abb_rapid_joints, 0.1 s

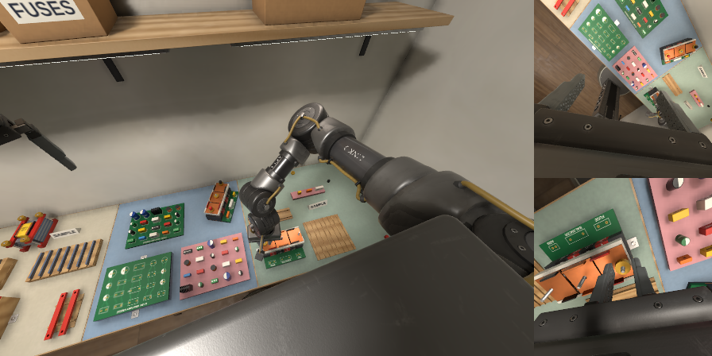R joints 80 5 -128 114 -57 -24 -150, 339 -95 100, 0 0 -100, 26 97 0, 28. L joints 152 36 -129 120 -70 42 -166, 420 290 558, 0 0 -100, 50 -87 0, 110. Torso joints 926. Base. Head -20 52. Camera 121 -26 795, 58 -21 -79, -34 -94 0
T_ROB_R: MoveAbsJ [80.3,5.0,-128.2,113.7,-56.7,-24.0,-150.2], vmax, fine, tool0;
T_ROB_R: g_MoveTo 27.8;
T_ROB_L: MoveAbsJ [151.9,36.4,-128.9,120.1,-69.5,42.2,-165.7], vmax, fine, tool0;
T_ROB_L: g_MoveTo 110.0;
Set_torso [926.2];
Set_base [0.0,0.0,0.0];
Set_head [-20.1,52.0];

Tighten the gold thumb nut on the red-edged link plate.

T_ROB_R: MoveAbsJ [80.3,5.0,-128.6,113.5,-56.3,-24.0,-153.1], vmax, fine, tool0;
T_ROB_R: g_MoveTo 0.0;
T_ROB_L: MoveAbsJ [151.9,36.3,-128.9,120.0,-69.5,42.2,-165.7], vmax, fine, tool0;
Set_base [0.1,0.0,0.0];
